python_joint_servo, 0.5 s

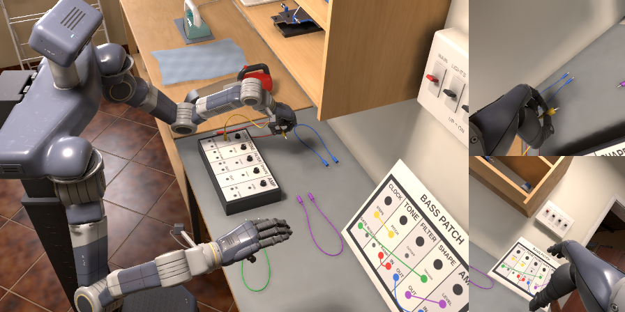R joints 76 32 -45 109 80 -58 -37, 520 -298 1132, 67 32 -67, 61 28 74, 96, tips 15 -12 123, 21 106 124, 4 106 125, -13 107 122, -28 104 102. L joints 27 45 -38 87 3 -95 33, 590 272 989, -3 9 -100, -91 -42 -1, 0, tips 17 -36 106, 19 -56 108, 6 -45 62, -10 -43 56, -22 -42 51. Torso joints 627. Base. Camera 489 -1014 2053, -4 74 -67, 100 2 -3
right.servo_j([1.332, 0.556, -0.791, 1.906, 1.397, -1.021, -0.650])
right.gripper.move(0.096)
right.move_thumb(0.015, -0.012, 0.123)
right.move_index(0.021, 0.106, 0.124)
right.move_middle(0.004, 0.106, 0.125)
right.move_ring(-0.013, 0.107, 0.122)
right.move_little(-0.028, 0.104, 0.102)
left.servo_j([0.474, 0.794, -0.670, 1.520, 0.049, -1.654, 0.578])
left.gripper.move(0.000)
left.move_thumb(0.017, -0.036, 0.106)
left.move_index(0.019, -0.056, 0.108)
left.move_middle(0.006, -0.045, 0.062)
left.move_ring(-0.010, -0.043, 0.056)
left.move_little(-0.022, -0.042, 0.051)
torso.move(0.627)
base.move(0.000, 0.000, 0.000)

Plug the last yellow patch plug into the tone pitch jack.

right.servo_j([1.332, 0.557, -0.790, 1.907, 1.397, -1.021, -0.648])
left.servo_j([0.593, 0.826, -0.940, 1.780, -0.079, -1.875, 0.219])
left.move_thumb(0.020, -0.056, 0.092)
left.move_index(0.023, -0.036, 0.093)
left.move_middle(0.006, -0.045, 0.063)
left.move_little(-0.021, -0.042, 0.051)
